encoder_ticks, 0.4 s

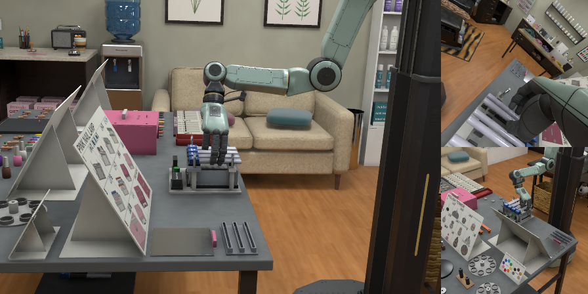R joints 5 12 82 35 -93 -94, 537 74 106, 7 -5 -100, 0 100 -5, 23, tips 18 36 148, 31 78 149, 7 77 150, -13 52 68. Torso joints 793. Base. Camera 677 1608 577, -10 -96 -27, -100 9 4
2102,2180,2982,2442,994,973,23,18,36,148,31,78,149,7,77,150,-13,52,68,793,0,0,2048

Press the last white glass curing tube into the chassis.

2105,2184,3019,2443,966,1003,24,19,34,148,31,78,149,7,78,150,-13,51,70,793,0,0,2048
